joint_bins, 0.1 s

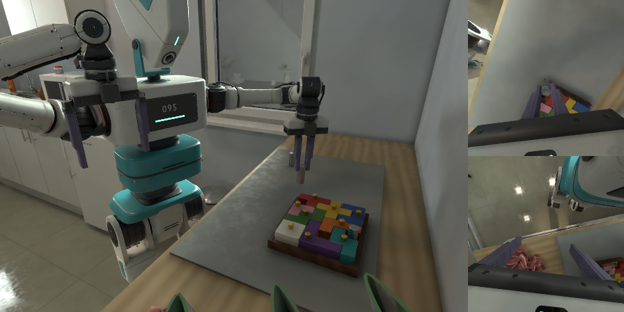R joints 130 55 -85 123 -49 107 -105, 285 -215 303, 0 0 -100, 0 100 0, 128. L joints 84 66 -69 111 93 -105 12, 412 324 147, -1 0 -100, 54 84 -1, 24. Torso joints 391. Base. Camera 908 -395 537, -70 60 -38, 65 76 -1

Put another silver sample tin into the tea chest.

128 128 128 128 128 128 128 255 129 110 126 112 123 127 129 0 128 128 128 128
